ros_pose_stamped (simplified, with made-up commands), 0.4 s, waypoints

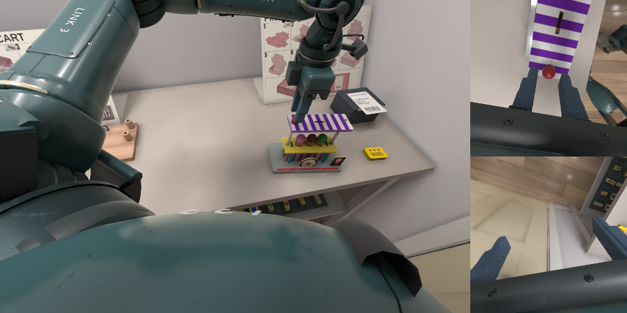R 331 -335 1143, 0 0 -100, 30 95 0, 110. L 474 91 986, -1 0 -100, -86 -51 0, 29. Base. Head 31 53. Camera 94 38 1278, 52 31 -80, 51 -86 0
right_pose: {position: {x: 0.3310, y: -0.3354, z: 1.1427}, orientation: {x: 0.150, y: 0.989, z: 0.001, w: 0.000}}
right_gripper: {position: 0.1100}
left_pose: {position: {x: 0.4738, y: 0.0913, z: 0.9861}, orientation: {x: 0.869, y: -0.495, z: -0.003, w: 0.001}}
left_gripper: {position: 0.0285}
base: {forward: 0.0000, left: 0.0000, turn_left: 0.000}
head: {pan: 0.535, tilt: 0.920}

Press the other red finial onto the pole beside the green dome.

right_pose: {position: {x: 0.3309, y: -0.3353, z: 1.1426}, orientation: {x: 0.150, y: 0.989, z: 0.000, w: 0.001}}
left_pose: {position: {x: 0.4310, y: 0.1552, z: 1.0022}, orientation: {x: 0.869, y: -0.495, z: -0.008, w: 0.001}}
left_gripper: {position: 0.0397}
base: {forward: -0.0002, left: 0.0003, turn_left: 0.000}
head: {pan: 0.521, tilt: 0.904}
